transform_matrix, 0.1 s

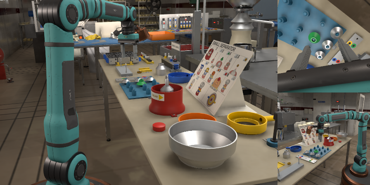R 583 317 179, 1 -1 -100, -40 91 -1, 67. Camera -234 -986 445, 53 79 -30, 83 -56 -3
matrix: -0.914 -0.405 0.005 0.583 -0.405 0.914 -0.010 0.317 -0.001 -0.011 -1.000 0.179; gripper: 0.067

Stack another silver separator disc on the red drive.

matrix: -0.914 -0.405 0.002 0.590 -0.405 0.914 -0.003 0.370 -0.001 -0.003 -1.000 0.151
